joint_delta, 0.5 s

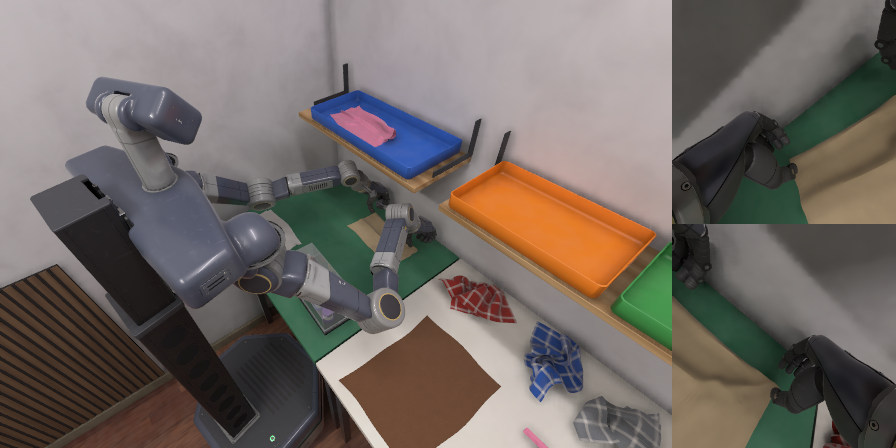R joints 48 58 -75 76 35 -62 34, 624 -277 46, 2 0 -100, 99 -11 2, 31, tips 15 24 124, 21 70 125, 4 70 125, -12 71 121, -28 73 110. L joints -15 61 -35 37 15 -57 24, 678 -74 45, 2 0 -100, -96 27 -2, 31, tips 15 -24 124, 21 -69 125, 4 -70 126, -13 -71 121, -28 -72 109. Torso joints 521. Base. Camera -118 -653 915, 50 51 -69, 67 -74 -6

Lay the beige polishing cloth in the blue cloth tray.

R498497500493498506498501t500500500i500500500m500500500r500500500l500500500 L497502501489500509499501t500500500i500500500m500500500r500500500l500500500 B500500500
